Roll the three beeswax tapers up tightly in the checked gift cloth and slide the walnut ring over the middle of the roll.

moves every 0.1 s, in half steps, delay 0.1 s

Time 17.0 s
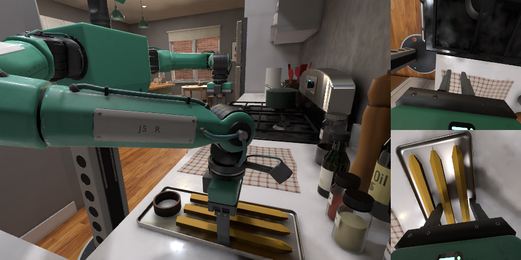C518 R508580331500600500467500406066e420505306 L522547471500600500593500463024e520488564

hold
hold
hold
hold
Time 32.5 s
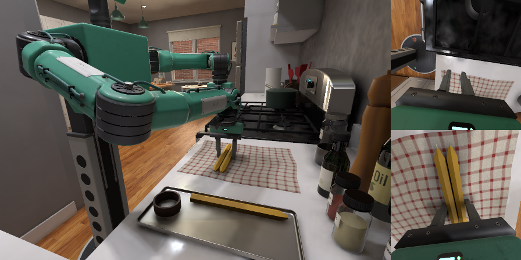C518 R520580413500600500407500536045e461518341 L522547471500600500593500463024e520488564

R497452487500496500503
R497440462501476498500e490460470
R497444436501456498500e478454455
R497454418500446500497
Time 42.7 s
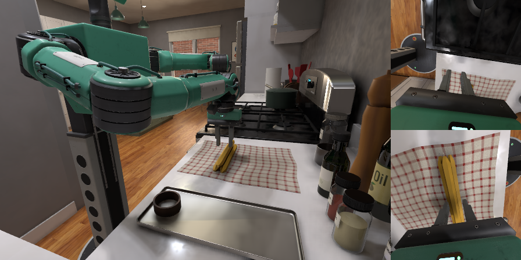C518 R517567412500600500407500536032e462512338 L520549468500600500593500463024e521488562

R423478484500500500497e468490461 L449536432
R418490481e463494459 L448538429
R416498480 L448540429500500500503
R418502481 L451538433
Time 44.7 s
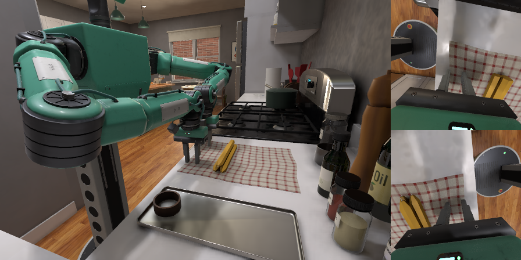C518 R489580405500600500407500536028e444519324 L503578442499600500593500463027e531506530

hold
R497498501
hold
hold
R499498502
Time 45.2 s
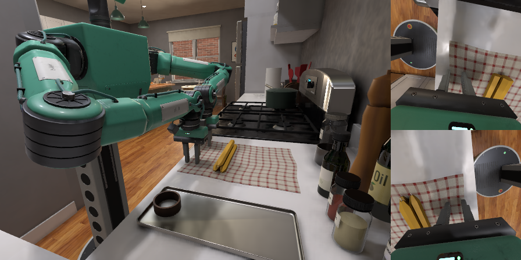C518 R489580405500600500407500536028e444519324 L503578442499600500593500463027e531506530

hold
hold
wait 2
R497502501 L497502501
R497504501 L497504501
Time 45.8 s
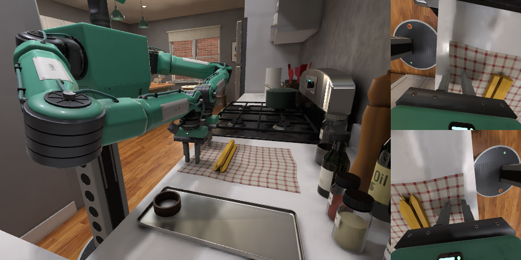C518 R489580405500600500407500536028e444519324 L503578442500600500593500463027e531506530

R499504502 L497504501
R500504500 L500504500
R498504499 L500504500
R498506499500502500497 L497504501
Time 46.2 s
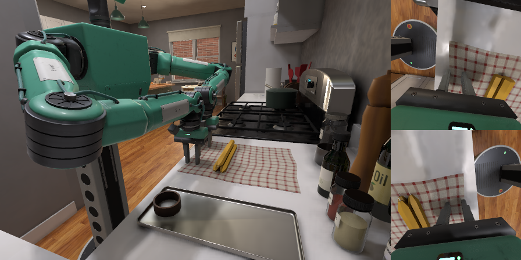C518 R489581406500600500407500536028e444520324 L503579442499600500593500463027e531507530

L497504501500500500497
R501504498500500500500 L500506500500500500496
R506504496 L505504498
R509504496500500500493 L511504496501500498493
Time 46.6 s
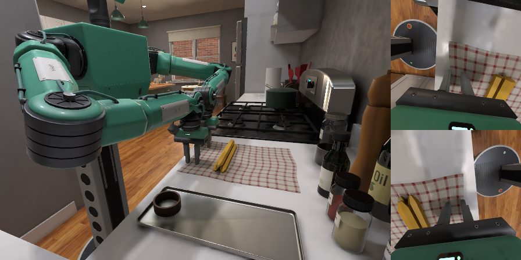C518 R489581405500600500407500536025e444520325 L503579442499600499593501463023e531507530

R512504495 L513504496
R509504496500500500493 L511504496500500500494
R509504496 L511504496
R506504496499500497496 L508504497500500500497
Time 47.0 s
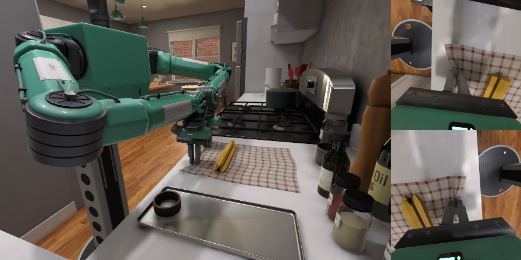C518 R491581405499600500407499536011e445519325 L505579441499600500593501463011e531507530

R504504497
R501504498500500500497 L500502500501500498497
hold
L499504502
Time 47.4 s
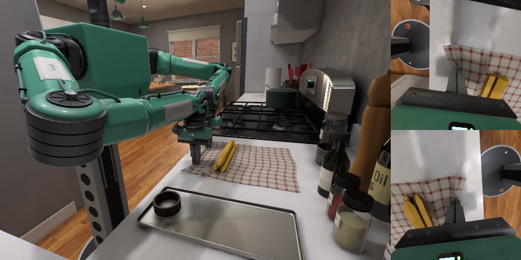C518 R492581404499600500407499536002e445519325 L506579441500600500593500463002e531506529

hold
hold
R498504499500500500504 L499504502500500500504
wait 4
R505486498 L505486498
R512468495 L511468496
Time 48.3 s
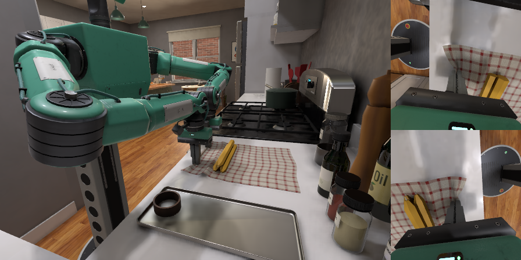C518 R492581404500600500407500536002e445519325 L506579441500600499593500463002e531506529

R517456493 L516456495502500501500
R517454493502500501500 L519454494501500503500
R522454491502500505500 L525454490502500505500
R530456488503500508500 L530458488503500508500
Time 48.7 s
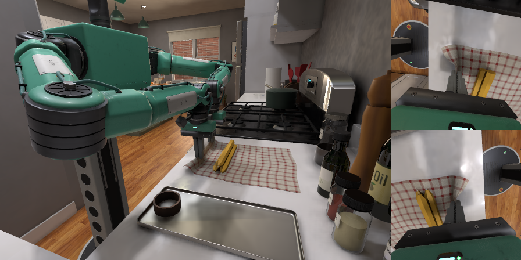C518 R496573403499600501407499536002e446515324 L510572440499600500593501463002e532502529

R536462487504500511500 L537464485504500509500
R539468484505500512500 L538470483506500510500
R540476482505500512500 L539476484505500512500
R540484482504500511500 L541482485504500511500
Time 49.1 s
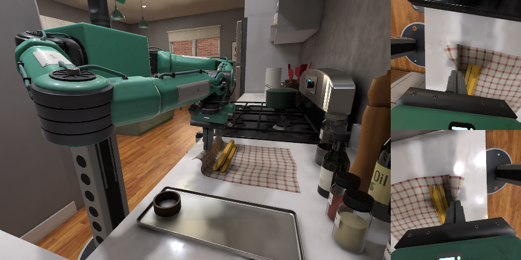C518 R503565400491600503407491536002e450511326 L517564437492600503592509463002e532499527

R539492486504500511500 L539492484504500511500
R537498485504500511500 L537498485505500512500
R531506487504500509500 L531506487504498509500e502504474
R526512488504500506500 L525512490504500506500e501506476
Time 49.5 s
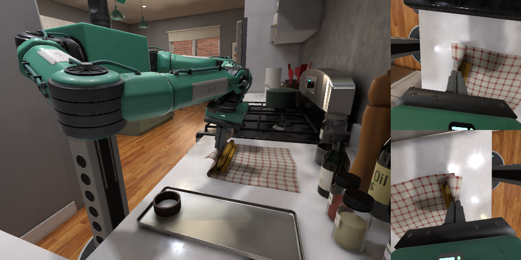C518 R512563396483598507409481536002e454510329 L526562433483598507591519463002e533498523

R521518490502500505500 L520516492502500505500e501506476
R519518494502500505500 L517520493502500505500
R517520493502500505500 L519520494503500504500
R517520493503500504512 L517518493503500504512
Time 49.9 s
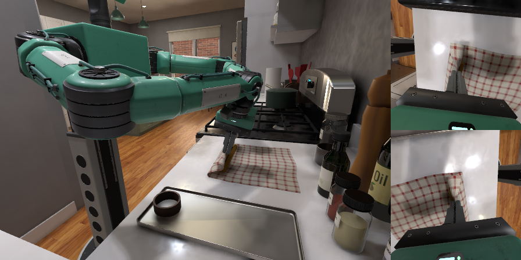C518 R518567394478597509410476535002e457511332 L531565431478597508590524464002e533499519

R509512496 L509512496501500503500
R500502500500500500500
R497498501 L497498501
hold
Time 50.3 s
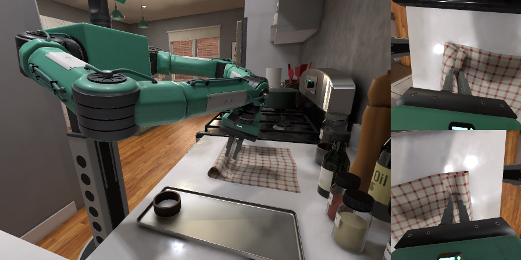C518 R520570393476596510410474535014e458513334 L534569430475596509590526464014e533501517

hold
hold
hold
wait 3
R529496488492500480503e502484496 L530494490492500480503
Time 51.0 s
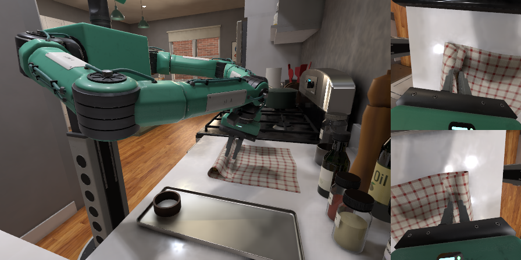C518 R520570393476597510410474535014e458513334 L534568430476597509590526464014e533501517

R559488476485500463512 L563488482487500464512
R579470468489500472500 L584472480488500474500
R587460465 L593460480496500491500
R603470460498500495500 L607470471498500495500e501484449
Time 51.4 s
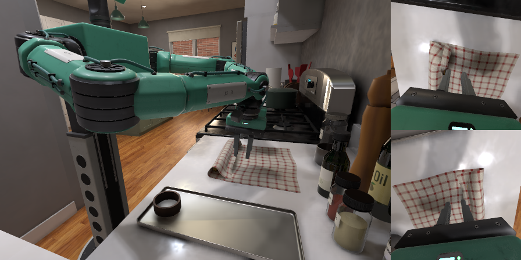C518 R533566388493600503407492536026e461507336 L548564426492600503593508463026e533497515

R612488456497500492500 L615488459497500492500e498490428
R613498454496500491500 L615496455496500489500e494496419
R605498456494500490500 L605496456496500489500
R565500472496500491500 L567496473497500492500
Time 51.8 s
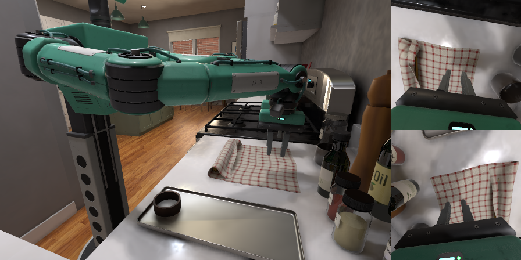C518 R557564379497600502407496536026e472503350 L572562418497600501593503463026e533496499

R526498488 L526498488
L504498497
R497496501 L496498498499500497500
L497498501
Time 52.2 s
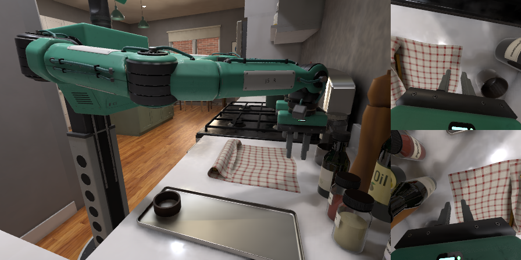C518 R564564376500600500407500536026e473503353 L579562415499600500593501463026e532496496

hold
R496504503 L497504501
R494530504 L492530503
R489558504 L487558504
